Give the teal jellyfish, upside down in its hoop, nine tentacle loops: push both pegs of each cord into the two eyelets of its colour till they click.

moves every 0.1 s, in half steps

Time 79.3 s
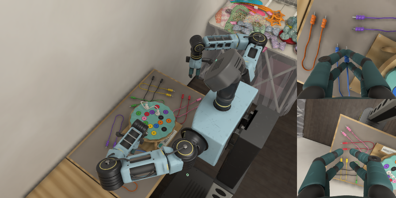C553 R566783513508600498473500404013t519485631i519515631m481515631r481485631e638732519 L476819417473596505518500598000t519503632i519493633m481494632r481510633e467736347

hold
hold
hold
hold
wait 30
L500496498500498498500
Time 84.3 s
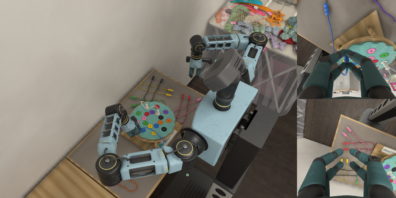C553 R566783514508600498473500404013t519485631i519515631m481515631r481485631e638732519 L486800432543590512472500596000t519503632i519493633m481494632r481509633e466735350

L533490546515472460500
L529498540514478465500
L524506533511482475500
L518508520e499508508
hold
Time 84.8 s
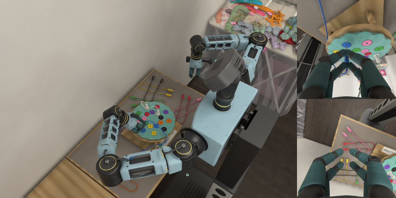C553 R566783514508600498473500404013t519485631i519515631m481515631r481485631e638732519 L491800439556579524461500592000t519503632i519493633m481494632r481509633e466739351

hold
hold
L500500498
L500500498
hold
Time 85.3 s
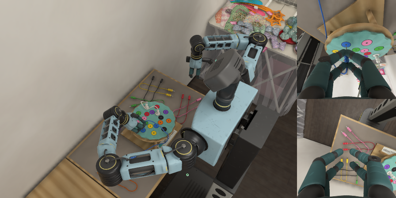C553 R566783514508600498473500404013t519485631i519515631m481515631r481485631e638732519 L492800440557579525460500592000t519503632i519493633m481494632r481509633e466738352

hold
hold
hold
hold
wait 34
L504504499
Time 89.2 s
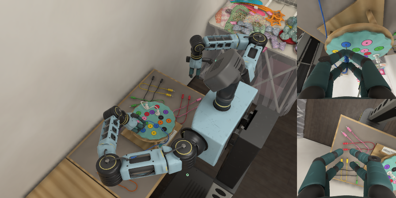C553 R566783514508600498473500404013t519485631i519515631m481515631r481485631e638732519 L492800440557579525460500592000t519503632i519493633m481494632r481509633e466738352

L506508499
L508512499
L508512499
L504512499
L500510496
